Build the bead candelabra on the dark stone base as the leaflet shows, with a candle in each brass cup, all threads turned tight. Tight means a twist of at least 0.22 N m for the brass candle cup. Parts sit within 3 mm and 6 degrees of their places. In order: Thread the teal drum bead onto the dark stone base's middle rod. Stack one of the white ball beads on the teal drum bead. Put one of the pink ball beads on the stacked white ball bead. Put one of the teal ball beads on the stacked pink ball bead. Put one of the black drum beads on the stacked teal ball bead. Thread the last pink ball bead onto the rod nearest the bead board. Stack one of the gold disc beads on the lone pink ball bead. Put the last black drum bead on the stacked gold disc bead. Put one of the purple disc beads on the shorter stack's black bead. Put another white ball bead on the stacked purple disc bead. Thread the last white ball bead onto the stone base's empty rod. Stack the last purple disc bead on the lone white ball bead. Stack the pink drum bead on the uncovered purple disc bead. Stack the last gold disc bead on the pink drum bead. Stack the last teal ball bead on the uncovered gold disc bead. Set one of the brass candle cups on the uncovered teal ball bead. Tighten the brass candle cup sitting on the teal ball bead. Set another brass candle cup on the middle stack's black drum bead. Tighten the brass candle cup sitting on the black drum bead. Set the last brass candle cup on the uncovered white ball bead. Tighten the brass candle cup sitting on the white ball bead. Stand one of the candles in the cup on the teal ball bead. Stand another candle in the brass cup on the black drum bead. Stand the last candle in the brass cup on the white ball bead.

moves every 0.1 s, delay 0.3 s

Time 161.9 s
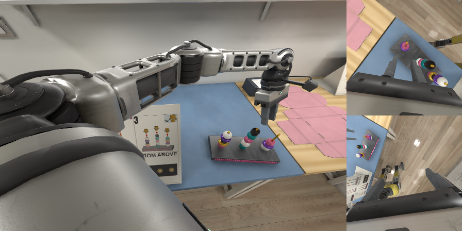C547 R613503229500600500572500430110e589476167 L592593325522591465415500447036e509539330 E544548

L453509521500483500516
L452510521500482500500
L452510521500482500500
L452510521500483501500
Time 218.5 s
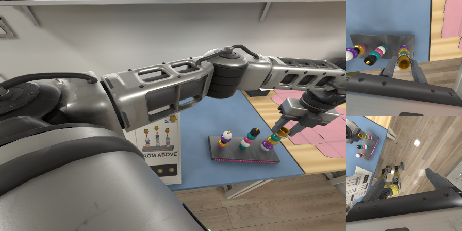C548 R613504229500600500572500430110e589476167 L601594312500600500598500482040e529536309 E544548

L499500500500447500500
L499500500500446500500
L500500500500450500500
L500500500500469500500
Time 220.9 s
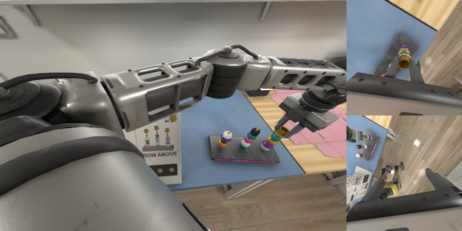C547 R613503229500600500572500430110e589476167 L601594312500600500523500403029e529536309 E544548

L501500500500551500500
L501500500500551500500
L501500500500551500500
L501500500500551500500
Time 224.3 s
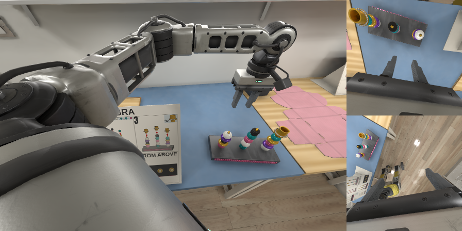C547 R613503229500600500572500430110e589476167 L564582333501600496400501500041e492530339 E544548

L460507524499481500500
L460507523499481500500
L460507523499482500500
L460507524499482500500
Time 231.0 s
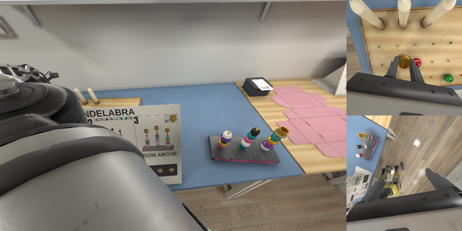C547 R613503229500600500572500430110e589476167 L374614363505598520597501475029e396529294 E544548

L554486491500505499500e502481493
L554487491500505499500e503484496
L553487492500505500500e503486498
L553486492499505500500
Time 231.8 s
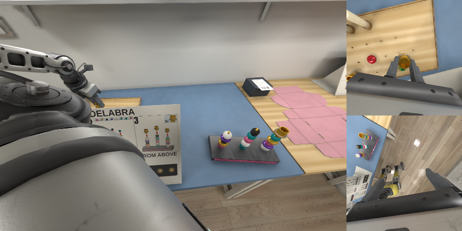C547 R613503229500600500572500430110e589476167 L421601356508598519592501460029e397510287 E544548

L552486492500506500500
L553486492500506499500
L553486492499505499500
L553486492500505500500
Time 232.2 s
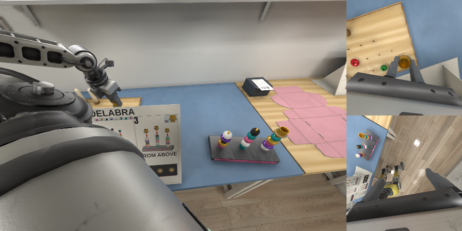C547 R613503229500600500572500430110e589476167 L445595352509598519588501452029e399508291 E544548

L553487492500505500500
L553487492500506500500
L553486491500506499500
L553486491500505499500
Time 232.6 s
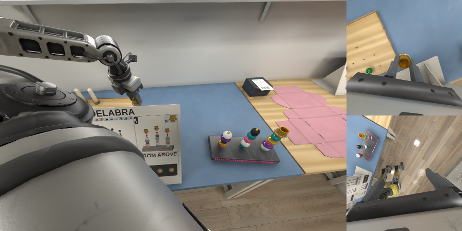C547 R613503229500600500572500430110e589476167 L469588348511598518583501445029e402513302 E544548

L553486491500505500500
L553487491500505500500
L553487489500506500500e554535536
L553488486500506500500e560526531
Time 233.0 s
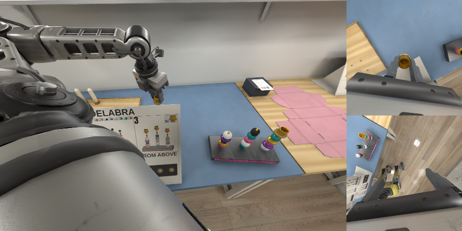C547 R613503229500600500572500430110e589476167 L492582344513598517578500438029e412527320 E544548

L553489483500506500500
L552490481500505500500
L551490479500505499500e556499513
L550491477500506499500e552484509
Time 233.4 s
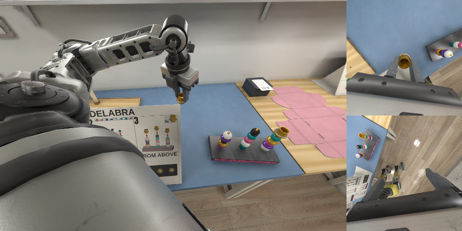C547 R613503229500600500572500430110e589476167 L516577339514598515573501431029e436542337 E544548

L549492475500506500500e549478506
L548493474e551482501
L548493473500502499500e551482496
L547494472e551485491
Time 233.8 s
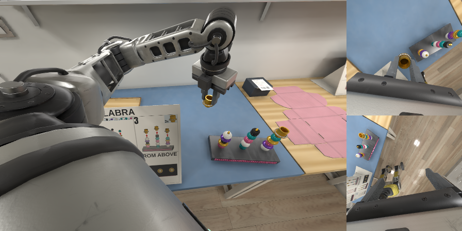C547 R613504229500600500572500430110e589476167 L538573329515598514567501426029e462543343 E544548

L546496472
L542506474
L537516478
L524526486
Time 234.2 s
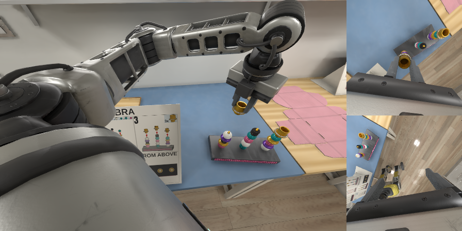C547 R613503229500600500572500430110e589476167 L560570317515598514565501424029e486534341 E544548

L511530493
L503520498
L500507500
hold
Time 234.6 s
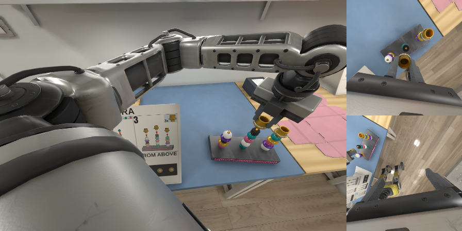C547 R613503229500600500572500430110e589476167 L573578309515598514565501424029e502536335 E544548

hold
L507501508
L515502515
L513505512
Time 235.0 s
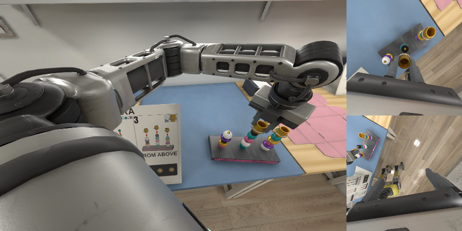C547 R613503229500600500572500430110e589476167 L573581308516598514565500424029e502539334 E544548

L507508506
L503510503
L501510501500500500511
hold
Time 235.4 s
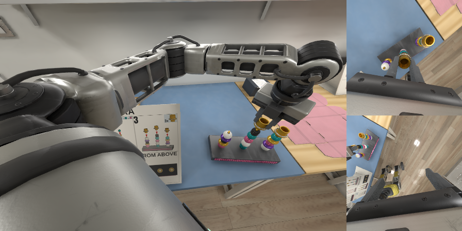C548 R613503229500600500572500430110e589476167 L578583313516598514565500424029e504539333 E544548

L500501500
hold
hold
hold
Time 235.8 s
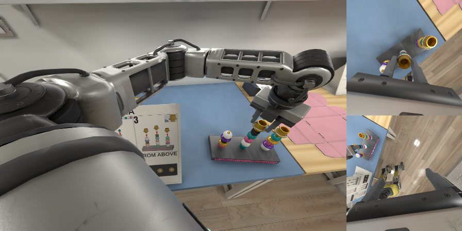C547 R613503229500600500572500430110e589476167 L579586313516598514565500424040e504541333 E544548

L499501500495499505500
L499501499491499510500
L500501499491500510500
L500501499493497508500
L500500499495482505500
L500500500498465502500
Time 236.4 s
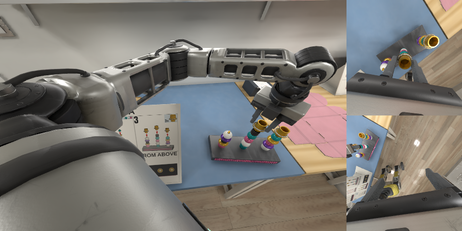C547 R613503229500600500572500430110e589476167 L578587313508599507565500424040e506541332 E544548

L500500500500457500500
L500500500500456500500
L500500500500456500500
L500501500500456500500
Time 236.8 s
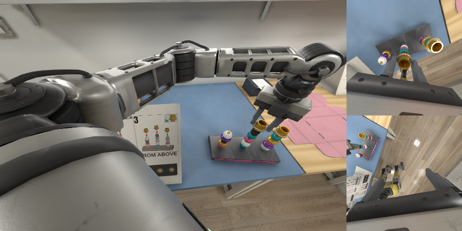C547 R613503229500600500572500430110e589476167 L578587313500600500584500445040e509541330 E544548

L500500500500457500500
L500500500501460500500
L500500500501475500500
L500500500500491500500
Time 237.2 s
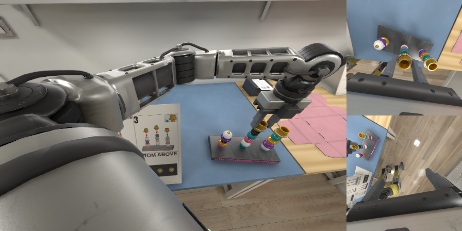C547 R613503229500600500572500430110e589476167 L579587313500600500600500510040e509542329 E544548

hold
hold
L500500500500523500478
L500500500500546500500
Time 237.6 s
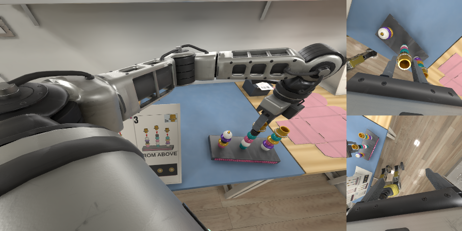C547 R613503229500600500572500430110e589476167 L579587313500600500588500547040e509543329 E544548

L499500500500553500500
L499500500500553500500
L500500500500553501500
L500500500500553500500
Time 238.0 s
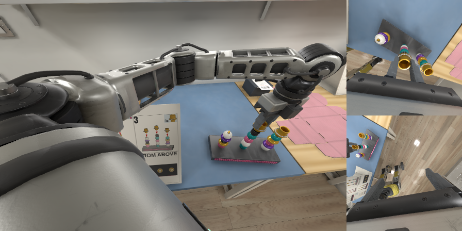C547 R613503229500600500572500430110e589476167 L579587313500600500599500515029e509542329 E544548

L500500500500553500500
L500500500500553501500
L500500500500553501500
L500500500500553500500
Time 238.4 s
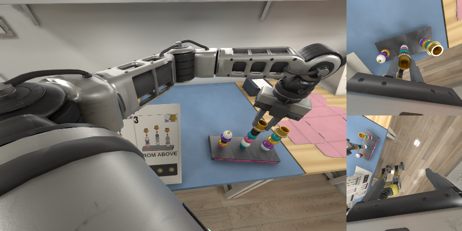C547 R613503229500600500572500430110e589476167 L579587313500600500579500438029e509540330 E544548

L500500500500553500500
L500500500500553501500
L500500500500553500500
L500500499500553500500
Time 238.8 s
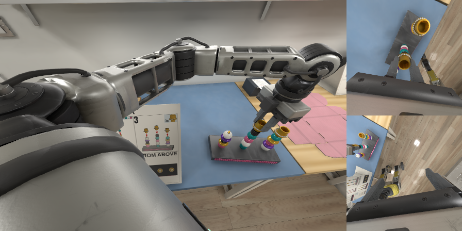C547 R613503229500600500572500430110e589476167 L579587313500600500509500400029e509539330 E544548

L500500499501553500500
L500500499500554500500
L500500499500554500500
L500500499500553500500
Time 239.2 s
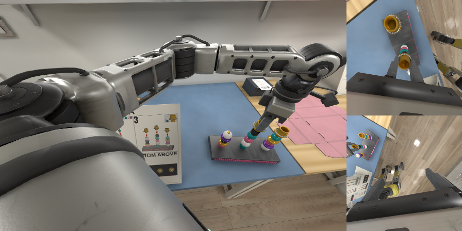C548 R613503229500600500572500430110e589476167 L579587313500600500434500425029e509538330 E544548

L500500499500553500500
L500500499500553500500
L499500499500553500500
L499500499500553500500
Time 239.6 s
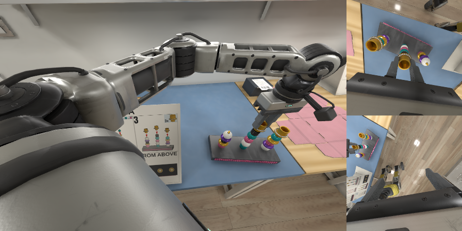C548 R613503229500600500572500430110e589476167 L579587313500600500400500497029e509536330 E544548

L499500499500553500500
L499500499500553500500
L499500499500553500500
L499500499500549500512
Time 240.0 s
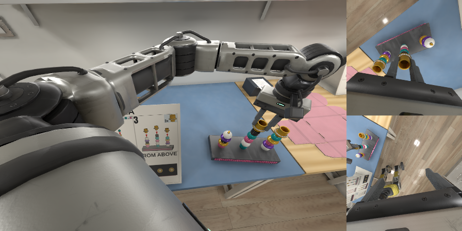C548 R613503229500600500572500430110e589476167 L578587313500600500429500571029e509536330 E544548

L499500499500531500500
hold
hold
hold
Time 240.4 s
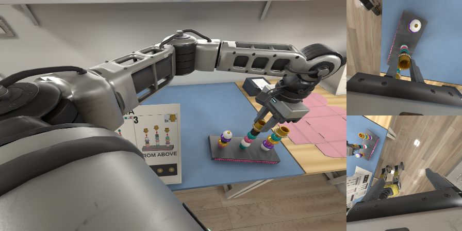C548 R613503229500600500572500430110e589476167 L578587313500600500500500600040e509535330 E544548

L500500501500500500500
hold
hold
hold
L500500500500478500500
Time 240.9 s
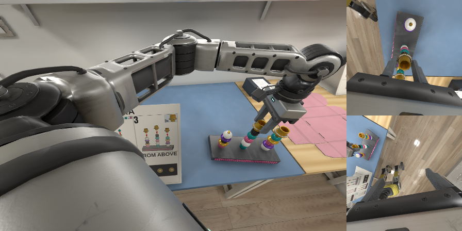C547 R613503229500600500572500430110e589476167 L578587313500600500510500599041e509535331 E544548

L500500500500456500500
L500500500500450500500
L501500499500450500500
L501500500500449500500
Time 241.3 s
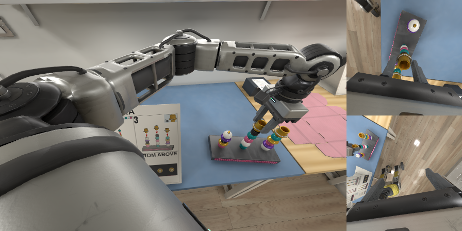C547 R613503229500600500572500430110e589476167 L578587313500600500487500599041e509535331 E544548

L500500500500449500500
L499500500500450500500
L500500500500450500500
L500500500500449500500
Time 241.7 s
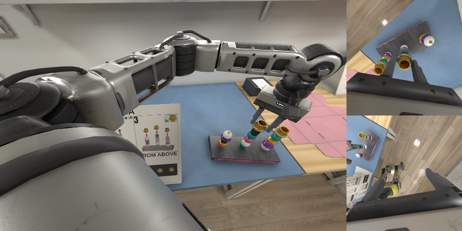C547 R613503229500600500572500430110e589476167 L579587313500600500421500561041e509535330 E544548

L500500500501449500500
L500500500501450500500
L500500500500450499500e499506500
L500500500500449499500
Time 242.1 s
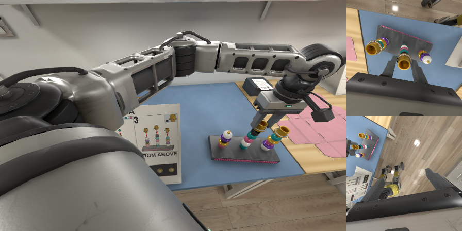C547 R613503229500600500572500430110e589476167 L578587313500600500401500488041e509536330 E544548

L500500500500449500500
L500500500500449500500
L501500500500449500500
L500500500500450500500
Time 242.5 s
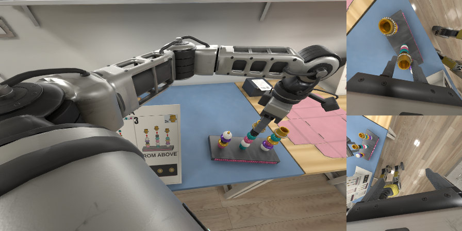C547 R613504229500600500572500430110e589476167 L578588313500600500438500422041e509538330 E544548

L500500500500450500500
L500500500500449500500
L500500500500449500500
L500500500500450500500
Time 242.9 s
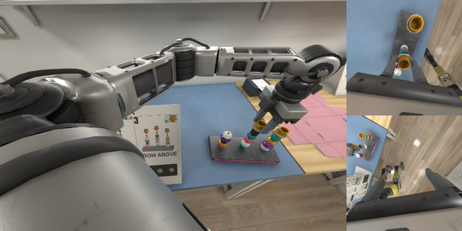C547 R613504229500600500572500430110e589476167 L579587313500600500510500401041e509539330 E544548

L500500500500450500500
L500500500500449500500
L500500500501449500500
L500500500501450500500
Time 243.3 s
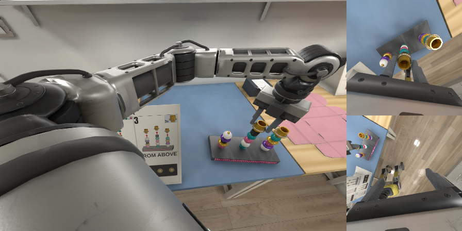C547 R613504229500600500572500430110e589476167 L579587313500600500577500437041e509541330 E544548

L500500499500450500500
L500500500500449500500
L500500500500453500500
L500500500500471500500
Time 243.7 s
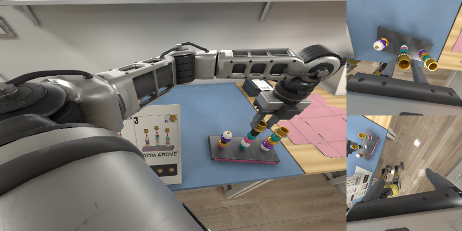C547 R613504229500600500572500430110e589476167 L579587313500600500600500509041e509542329 E544548

L500500500500490500500
hold
hold
L500500500500522500478
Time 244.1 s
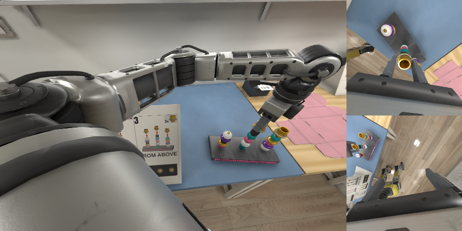C547 R613504229500600500572500430110e589476167 L579587313500600500580500560041e509543329 E544548

L500500500500543500500
L500500500500550500500
L500500500500551500500
L500500500500551500500
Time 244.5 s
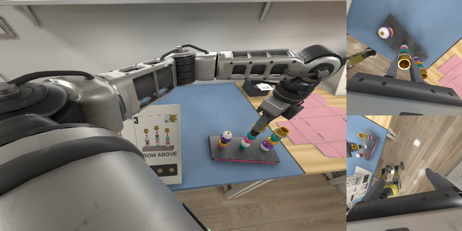C547 R613504229500600500572500430110e589476167 L579587313500600500591500541029e509543329 E544548

L500500500500551500500
L501500500500551500500
L501500500500550500500
L501500500500550500500
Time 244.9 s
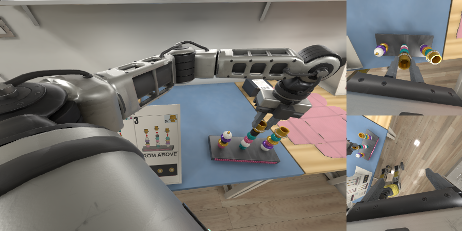C547 R613504229500600500572500430110e589476167 L579588313500600500594500465029e509541330 E544548

L501500500500551500500
L501500500500551501500
L501500500500551501500
L501500500500551500500
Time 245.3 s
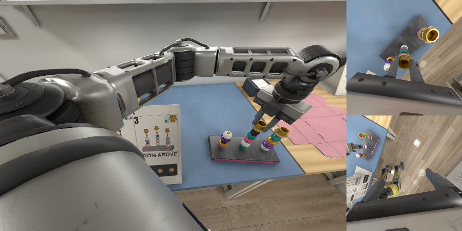C547 R613503229500600500572500430110e589476167 L579588313500600500542500409029e509540330 E544548

L501500500500550500500
L501500499500550500500
L501500499500551500500
L501500499500551500500
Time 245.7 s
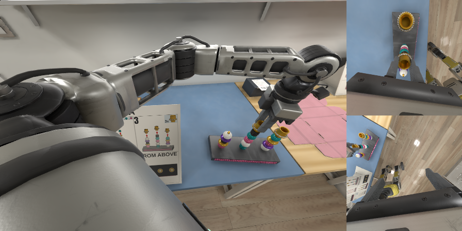C547 R613503229500600500572500430110e589476167 L579588313500600500466500406029e509538330 E544548

L501500499500551500500
L501500499500551500500
L501500499500551500500
L500500499500551500500
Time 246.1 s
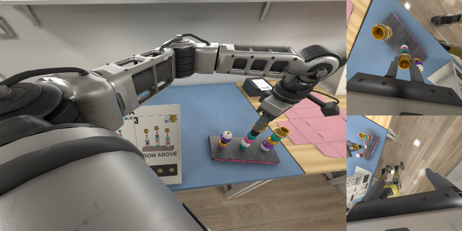C548 R613503229500600500572500430110e589476167 L579588313500600500410500456029e509537330 E544548

L500500499500551500500
L500500499500550500500
L500500499500550500500
L500500499500551500500
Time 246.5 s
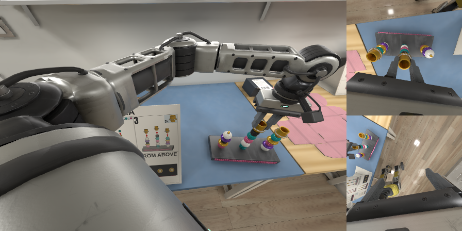C548 R613504229500600500572500430110e589476167 L579588313500600500405500533029e509536330 E544548

L500500499500551500500
L500500499500551500500
L500500499500547500512
L500500500500529500500
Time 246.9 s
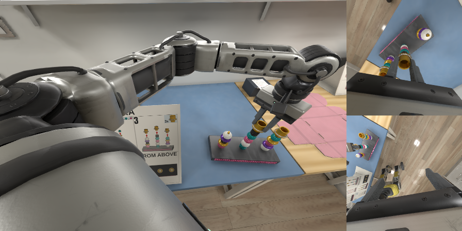C548 R613504229500600500572500430110e589476167 L579588313500600500455500590029e509535330 E544548

hold
L500500500501501500500
hold
hold
